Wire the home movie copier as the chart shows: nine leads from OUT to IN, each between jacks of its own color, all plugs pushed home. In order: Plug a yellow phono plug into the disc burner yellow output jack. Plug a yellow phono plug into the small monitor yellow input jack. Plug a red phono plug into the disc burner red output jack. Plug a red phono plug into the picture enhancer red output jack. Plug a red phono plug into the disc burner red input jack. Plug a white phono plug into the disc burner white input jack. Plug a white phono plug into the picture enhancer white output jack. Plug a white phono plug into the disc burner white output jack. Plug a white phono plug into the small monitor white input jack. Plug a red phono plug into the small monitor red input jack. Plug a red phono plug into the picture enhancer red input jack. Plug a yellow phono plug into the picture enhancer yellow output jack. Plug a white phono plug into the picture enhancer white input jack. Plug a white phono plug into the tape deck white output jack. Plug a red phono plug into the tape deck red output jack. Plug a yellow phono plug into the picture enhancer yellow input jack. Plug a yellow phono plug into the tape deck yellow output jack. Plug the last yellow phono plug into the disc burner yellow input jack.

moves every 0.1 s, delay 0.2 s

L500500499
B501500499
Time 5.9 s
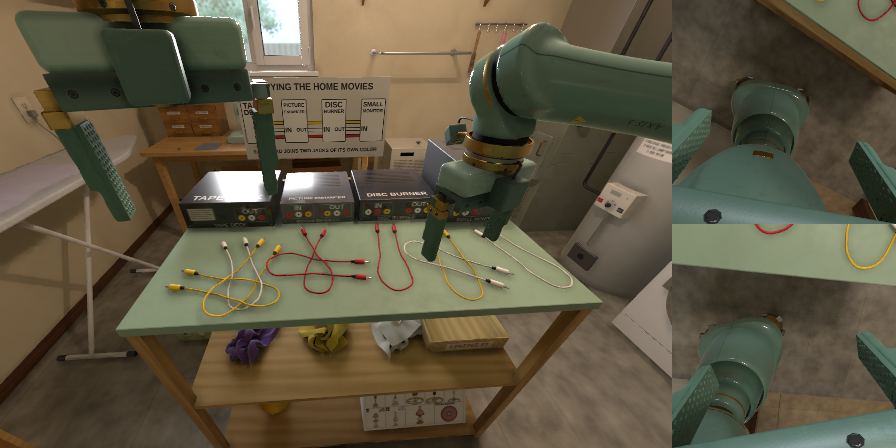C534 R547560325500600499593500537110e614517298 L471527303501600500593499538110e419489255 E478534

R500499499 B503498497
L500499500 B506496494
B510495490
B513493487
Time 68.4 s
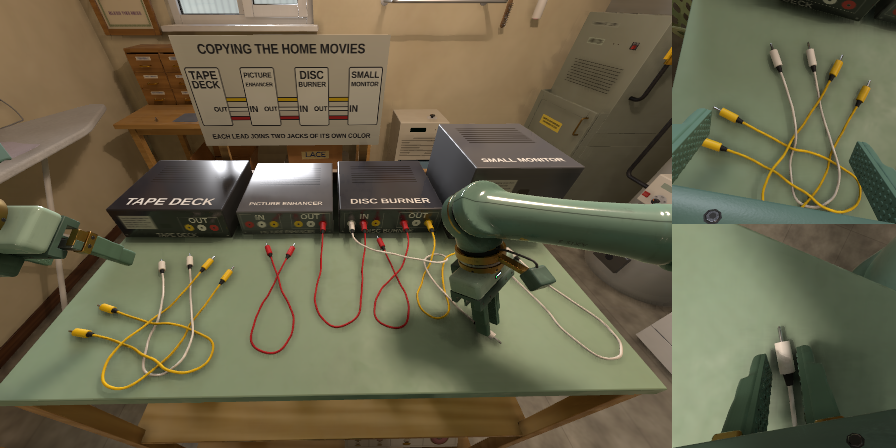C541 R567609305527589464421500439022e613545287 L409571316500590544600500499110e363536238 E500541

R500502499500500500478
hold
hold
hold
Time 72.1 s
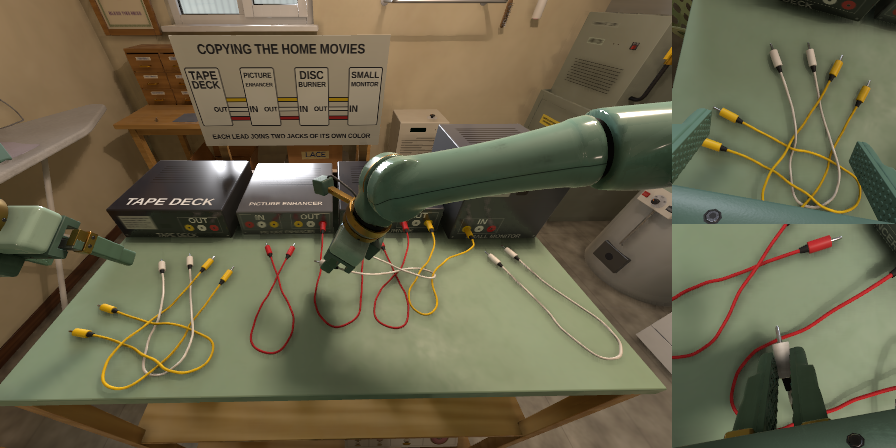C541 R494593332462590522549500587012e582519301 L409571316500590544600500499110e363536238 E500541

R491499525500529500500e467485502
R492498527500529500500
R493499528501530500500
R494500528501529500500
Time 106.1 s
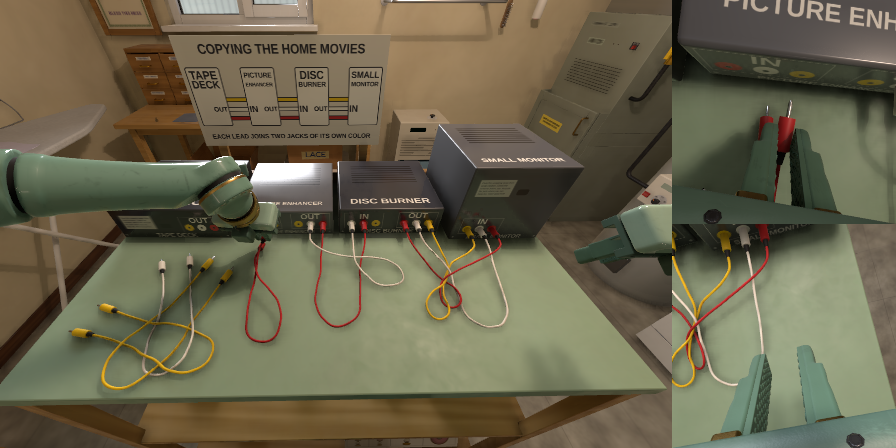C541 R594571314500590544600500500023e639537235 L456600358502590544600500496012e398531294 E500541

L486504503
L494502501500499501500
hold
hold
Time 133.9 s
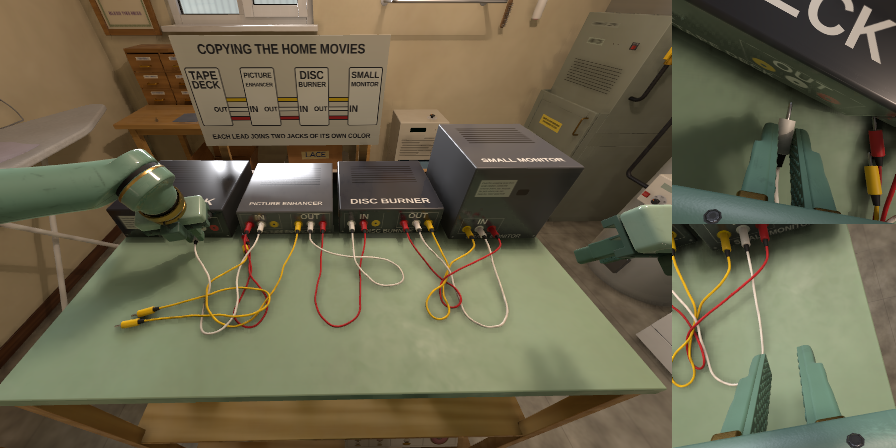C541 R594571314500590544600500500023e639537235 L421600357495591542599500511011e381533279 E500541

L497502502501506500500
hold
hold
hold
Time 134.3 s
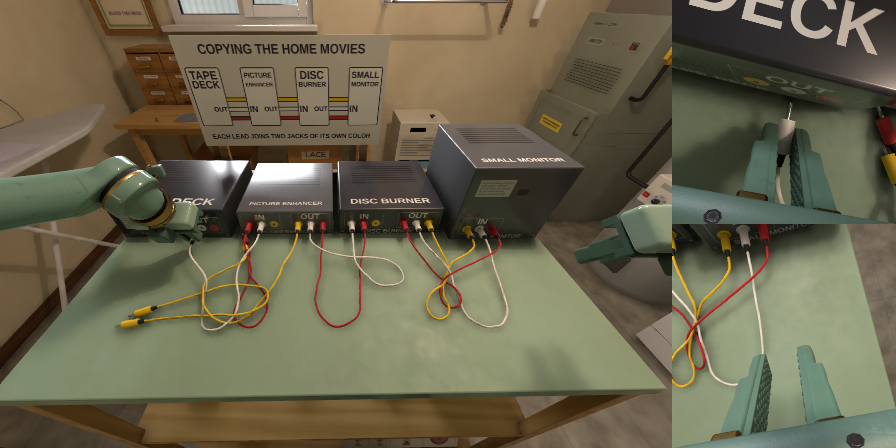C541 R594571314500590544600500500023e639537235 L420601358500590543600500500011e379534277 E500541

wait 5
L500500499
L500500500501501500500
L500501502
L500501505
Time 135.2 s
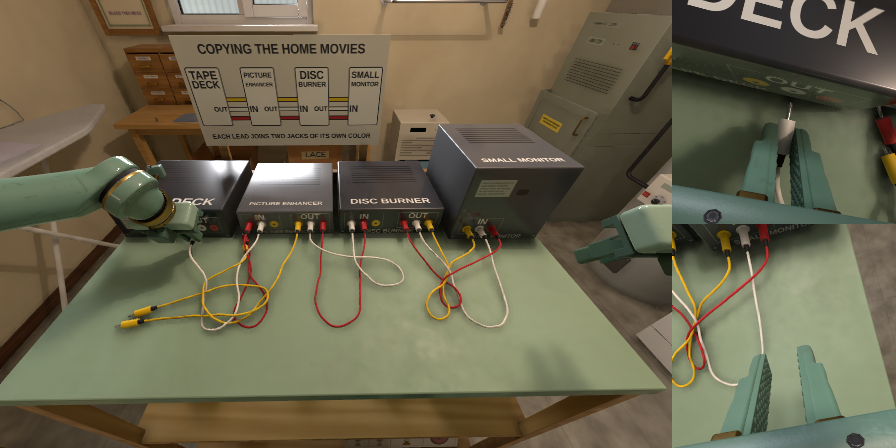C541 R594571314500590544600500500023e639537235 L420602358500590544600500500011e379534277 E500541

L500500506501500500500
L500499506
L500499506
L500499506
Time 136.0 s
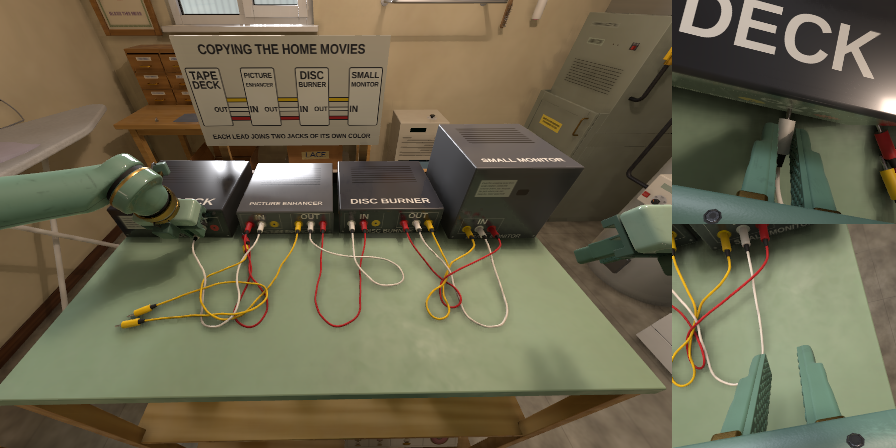C541 R594571314500590545600500500023e639537235 L420602363500590544600500499011e381535280 E500541

L500500510502500500500
L499500510
hold
L499499506
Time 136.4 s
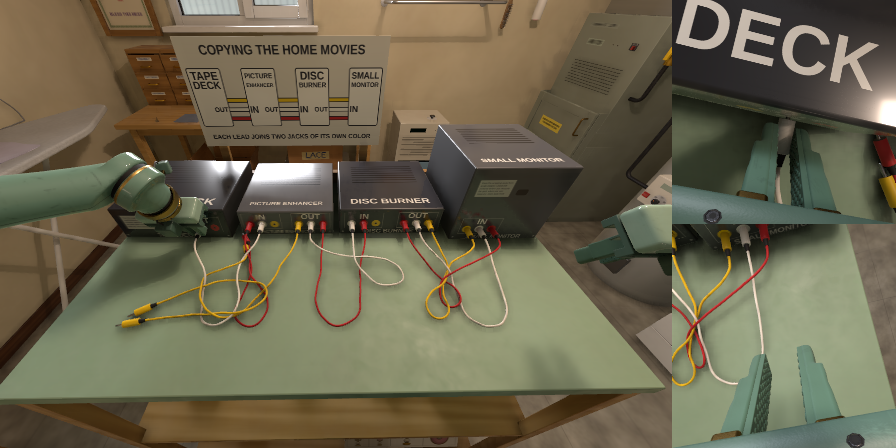C541 R594571314500590545600500500023e639537235 L420602364500589545600500499011e382535281 E500541

hold
hold
L500499503
L500499500502500500510
L500499499502500500508
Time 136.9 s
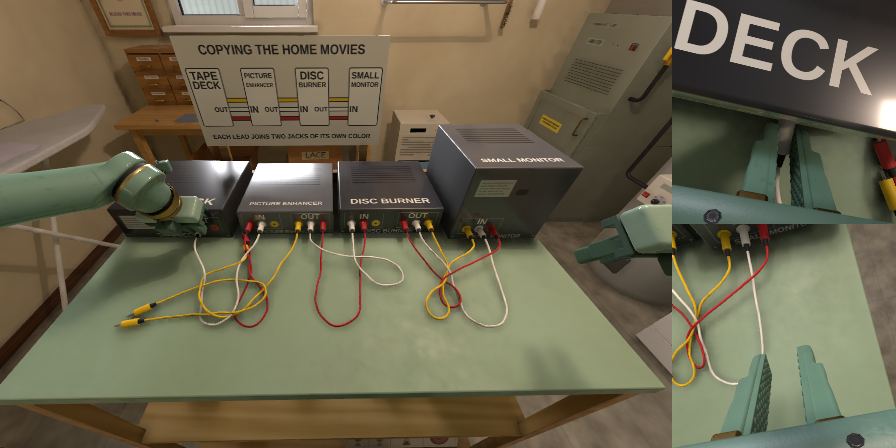C541 R594571314500590545600500500023e639537235 L420602364500590544600500499011e382535281 E500541

hold
hold
hold
L501495498500502500500
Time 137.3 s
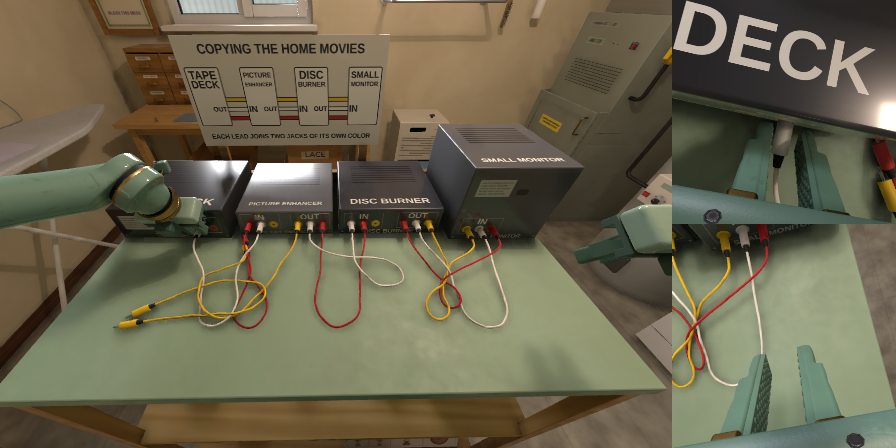C541 R594571314500590544600500500023e639537235 L420602364500589546600500499019e381535280 E500541

L504489495500504500500
L511485487500510500500
L519484476499516500500
L528489465499522500500e489491484
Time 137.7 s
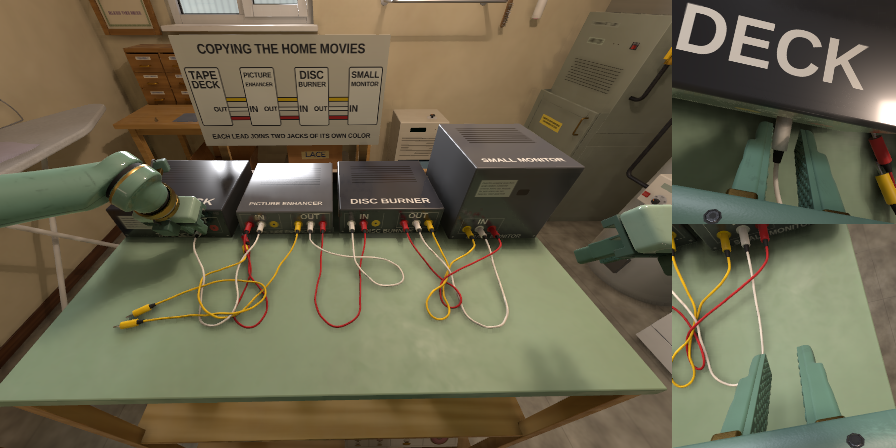C541 R594571314500590544600500500023e639537235 L421599362502589546600500495019e380533278 E500541

L534494458499526500507
L534500458499526500500
L530503463499524500500
L521504474499519500500e497495495
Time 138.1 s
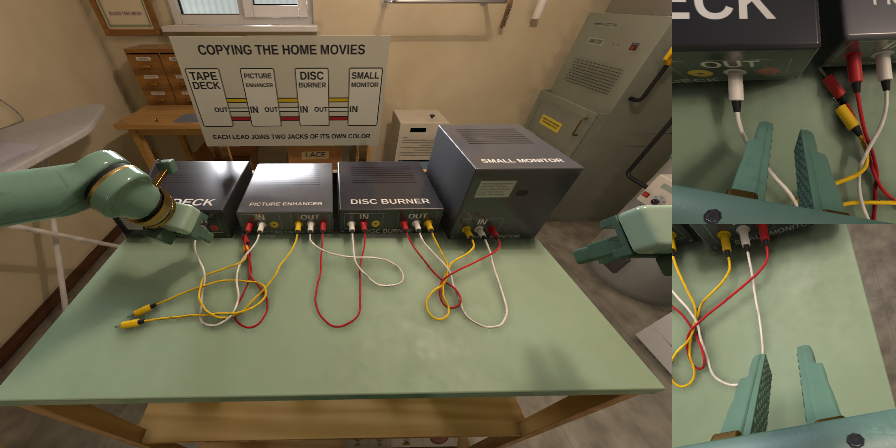C541 R594572315500590544600500500023e639537235 L433596348516589543593501464026e376532272 E500541

L512503484499512499500e501489499
L506501492499506499500
hold
hold
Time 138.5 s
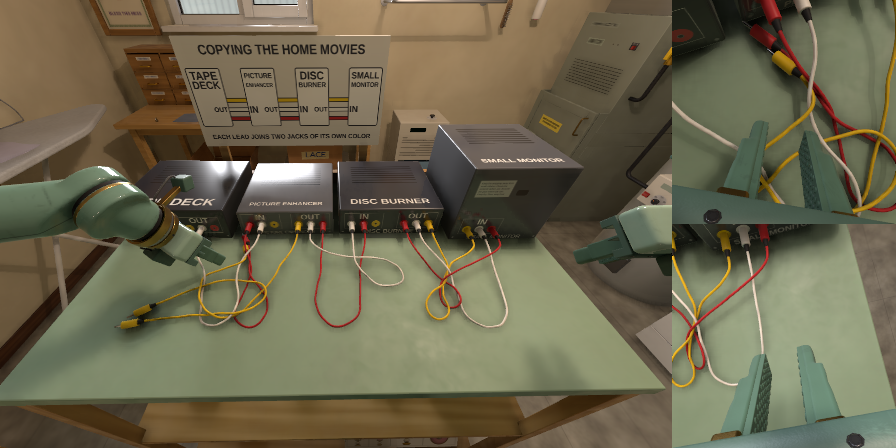C541 R594571314500590544600500500023e639537235 L441597338526589537582500443026e375529271 E500541

hold
L500505502500500500497
L500510504
L499515505
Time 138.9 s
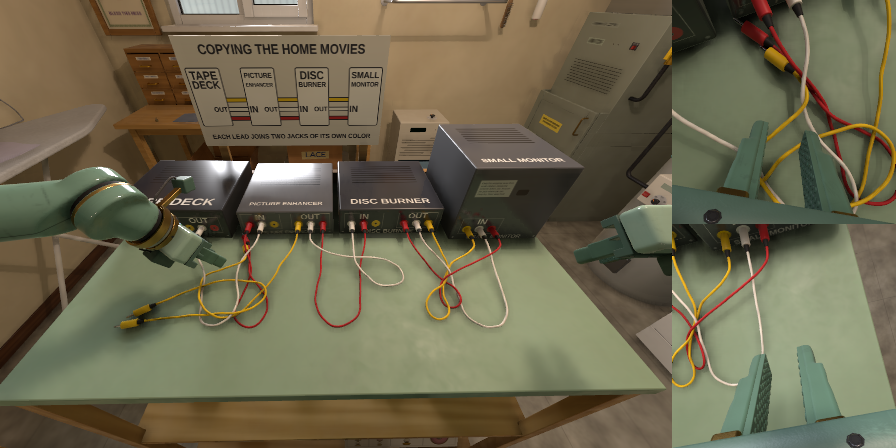C541 R594571314500590544600500500023e639537235 L441598339526589536582500442023e375529271 E500541

L499517504
L500518502
L500516501
L500513499
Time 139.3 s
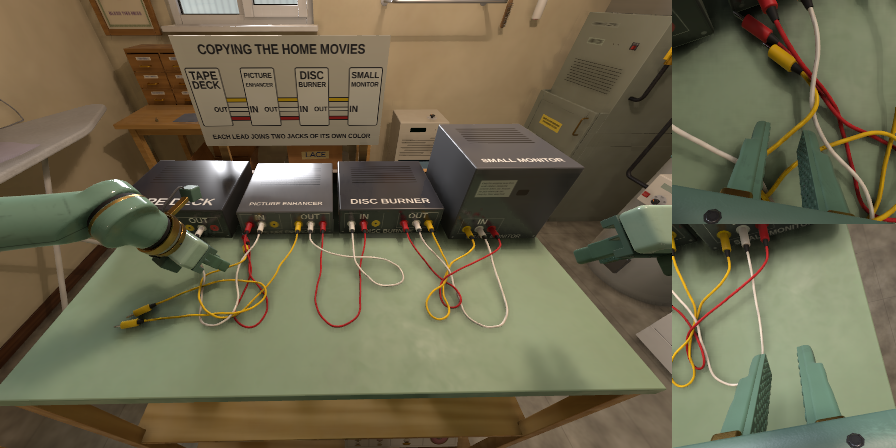C541 R594571314500590544600500500023e639537235 L441605340526590536582500442023e377532274 E500541

L500509499
L500505499
hold
hold
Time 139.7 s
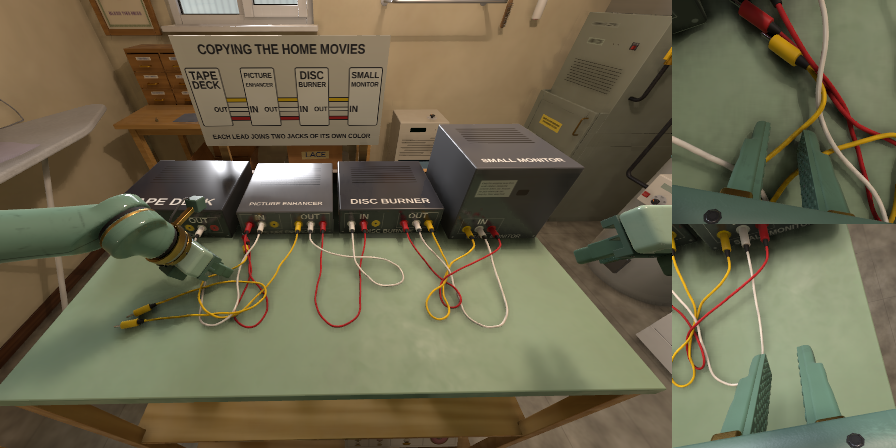C541 R594571314500590544600500500023e639537235 L441609340526590536582500442023e377534274 E500541

L499499500500500500477
hold
hold
L500500499
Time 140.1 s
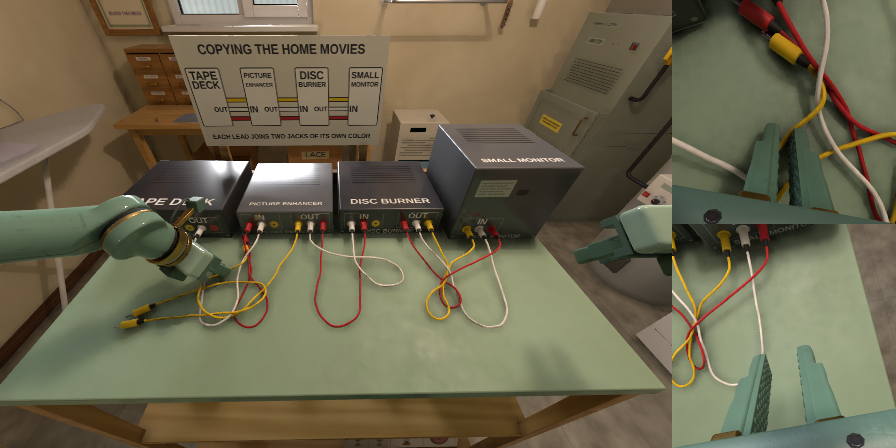C541 R594571314500590544600500500023e639537235 L441609340526590536582500442002e377534274 E500541

hold
hold
hold
L503495500
L506489500
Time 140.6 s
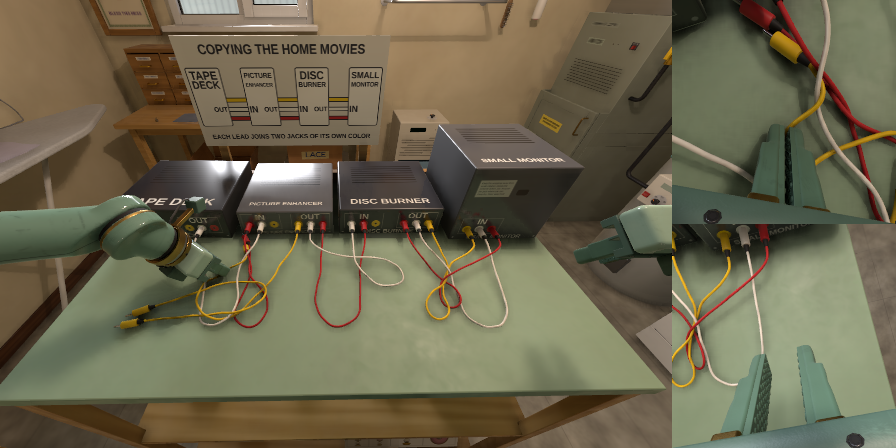C541 R594571314500590544600500500023e639537235 L441609340526590536582500442002e377534274 E500541

L510480500
L514474500
L518471501
L520470501
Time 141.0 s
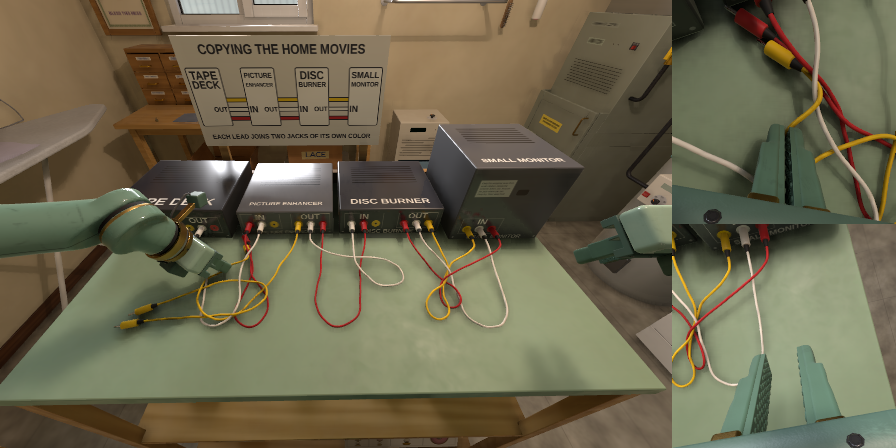C541 R594571314500590544600500500023e639537235 L444602340526589536582500442002e378531275 E500541

L521470501500499500500e512482510
L522470500500498500500
L523471500500497500500
L523472501500497500500
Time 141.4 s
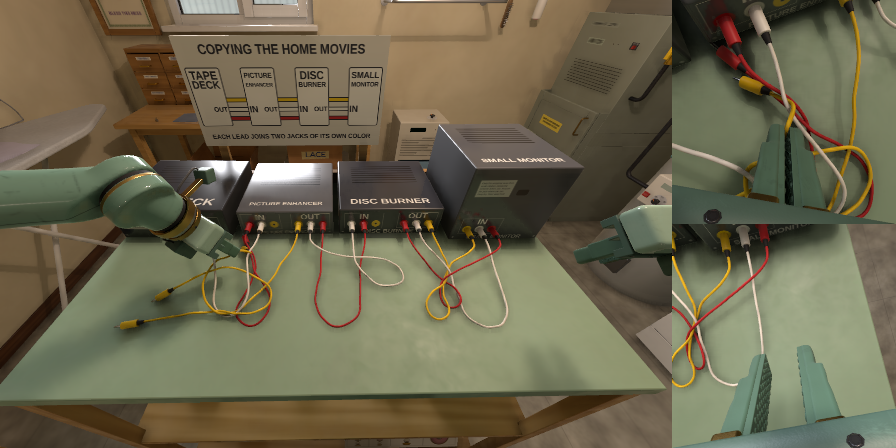C541 R594571314500590544600500500023e639537235 L452591341525590537582500443002e382524279 E500541

L523475502500497500500
L523477501500497500500
L519483500500497500500
L513489500500498500500
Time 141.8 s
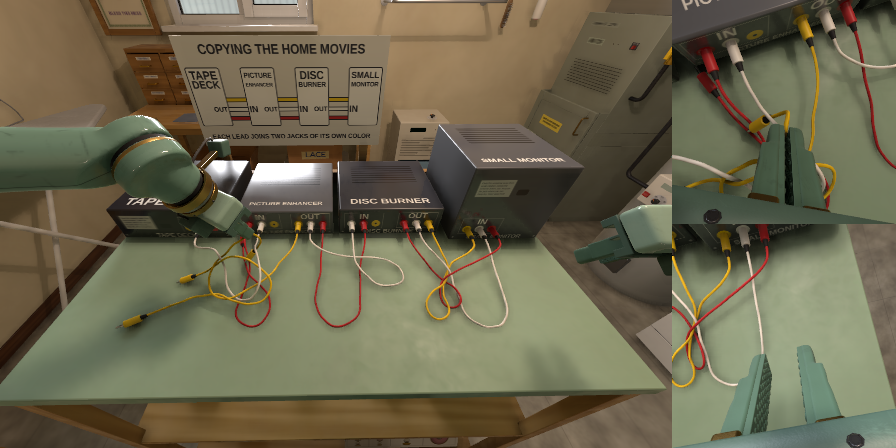C541 R594571314500590544600500500023e639537235 L463579341523590538585500447002e389517283 E500541

L506495500
L501498500500499500500
hold
hold
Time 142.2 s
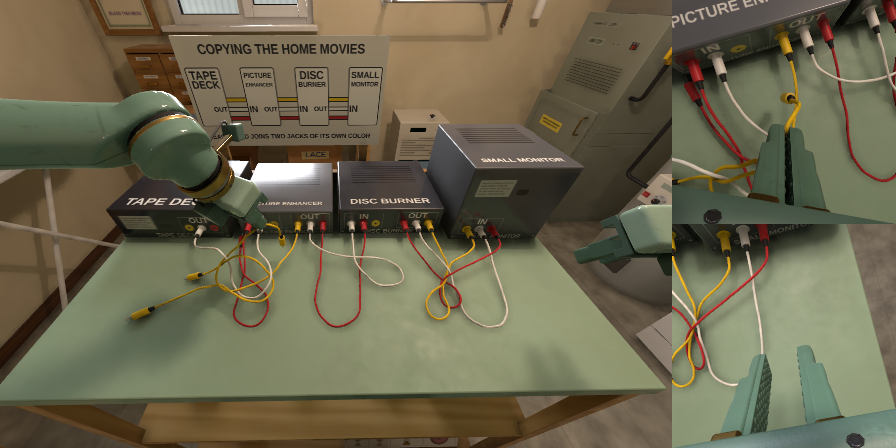C541 R594571314500590544600500500023e639537235 L466576341523590538586500449002e392515285 E500541

hold
hold
hold
hold
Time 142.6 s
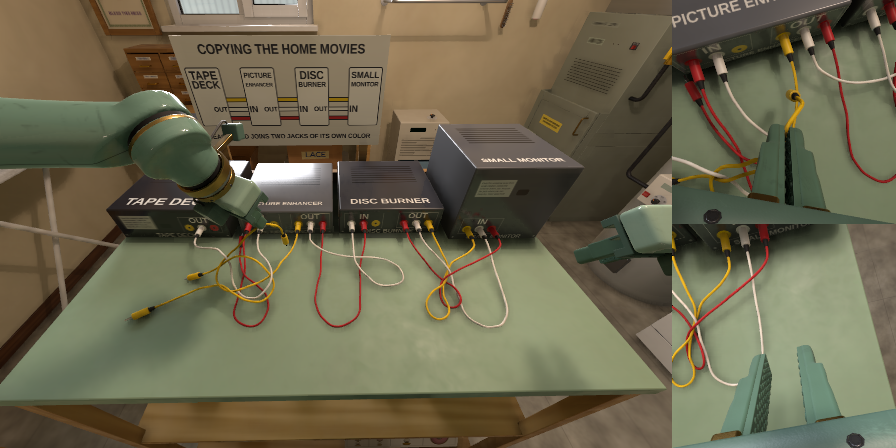C541 R594571314500590544600500500023e639537235 L466576341522590538586500450002e392515285 E500541

hold
hold
hold
hold
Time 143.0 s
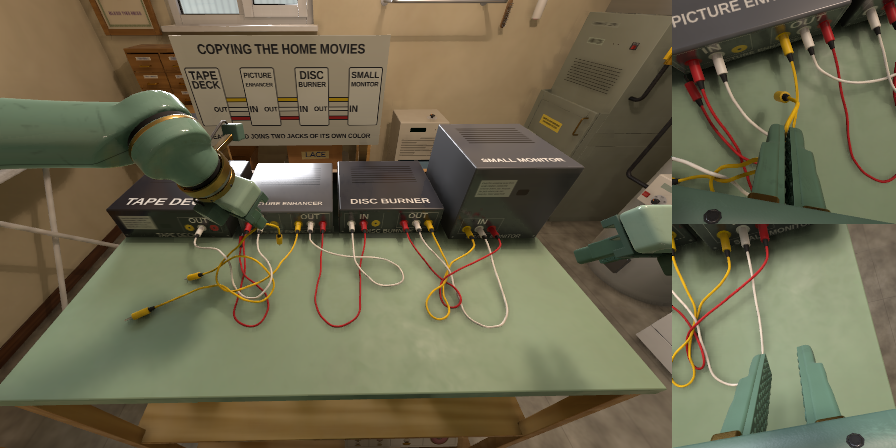C541 R594571314500590544600500500023e639537235 L466576341522590538586500450002e392515285 E500541

hold
hold
hold
hold
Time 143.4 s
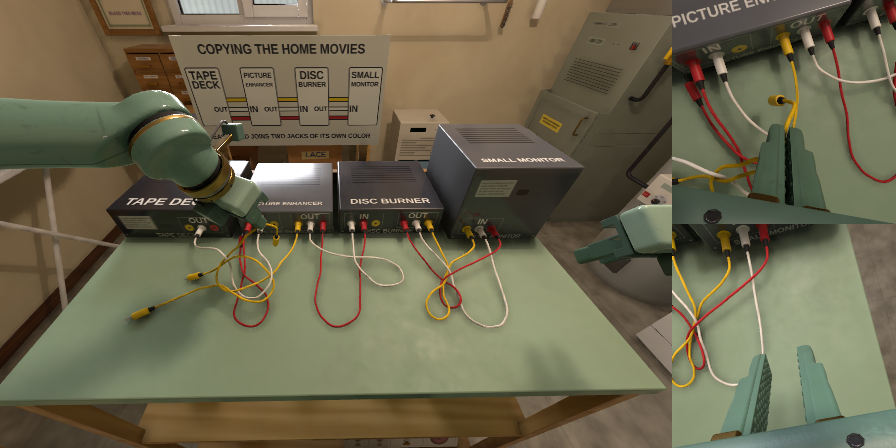C541 R594571314500590544600500500023e639537235 L466576341522590538586500450002e392515285 E500541

hold
hold
hold
hold
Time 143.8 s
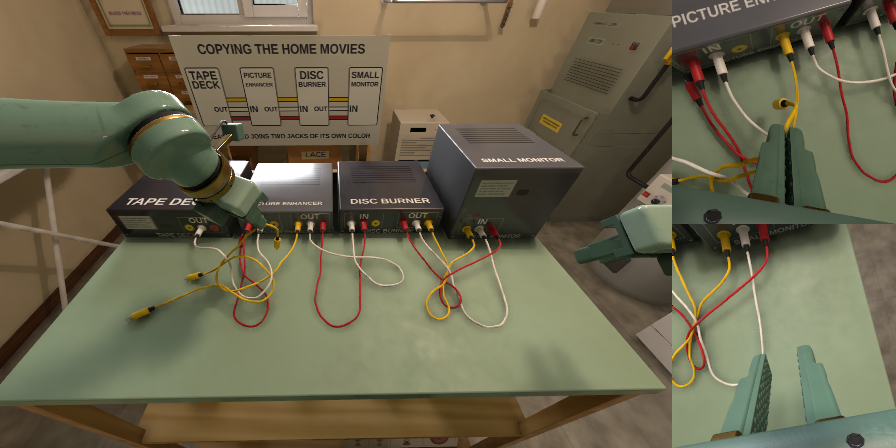C541 R594571314500590544600500500023e639537235 L466576341522590538586500450002e392515285 E500541

hold
hold
hold
hold
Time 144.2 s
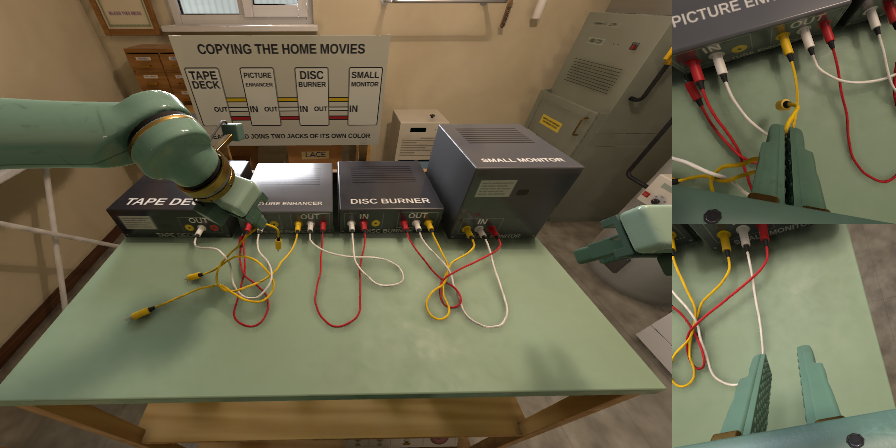C541 R594571314500590544600500500023e639537235 L466576341522590538586500450002e392515285 E500541

hold
hold
hold
hold
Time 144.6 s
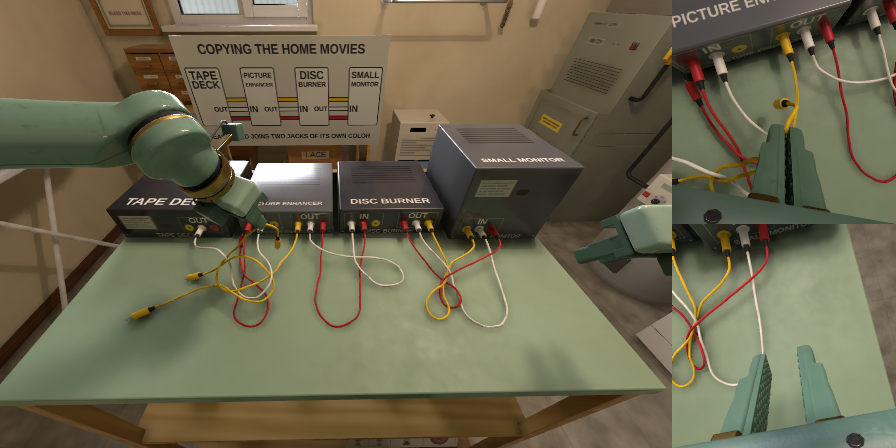C541 R594571314500590544600500500023e639537235 L466576341522590538586500450002e392515285 E500541

hold
hold
hold
hold
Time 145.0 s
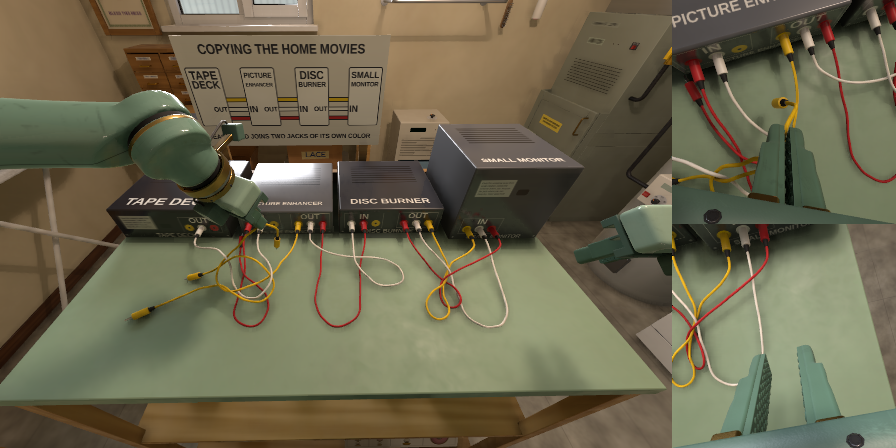C541 R594571314500590544600500500023e639537235 L466576341522590538586500450002e392515285 E500541

hold
hold
hold
hold
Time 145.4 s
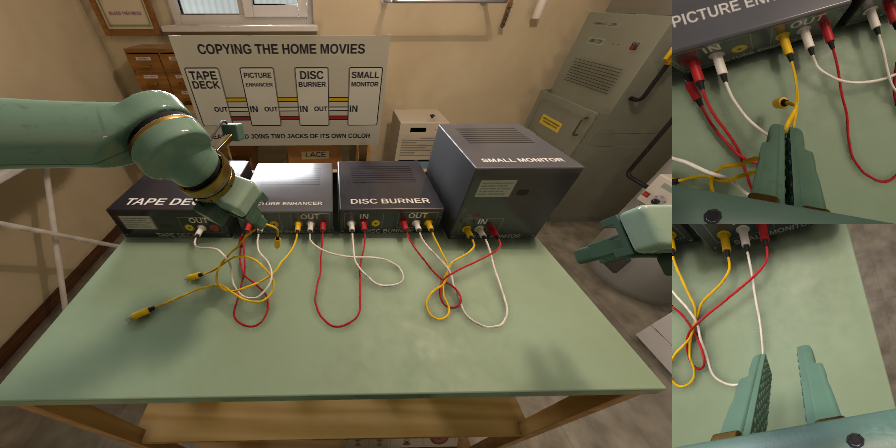C541 R594571314500590544600500500023e639537235 L466576341522590538586500450002e392515285 E500541

hold
L504501497
L509504495500501500500
L516507490500502500500
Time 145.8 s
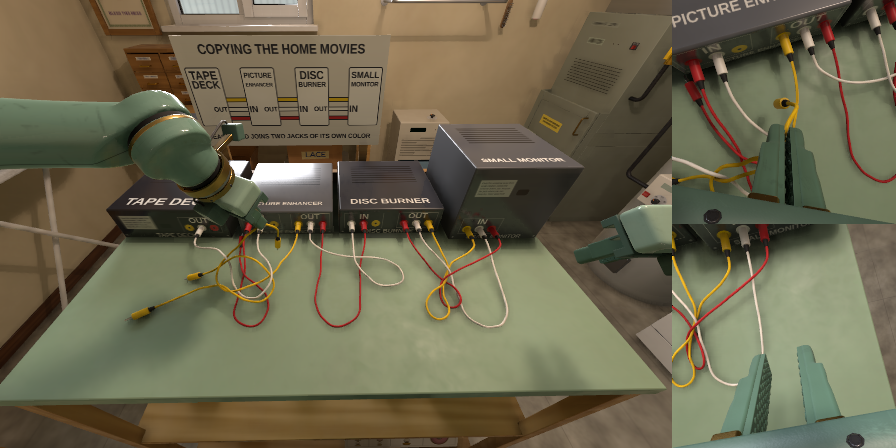C541 R594571314500590544600500500023e639537235 L466576341522590538586500450002e392515285 E500541

L521510486500502500500
L524512484500502500500
L522514483500502500500
L517517481500502500500
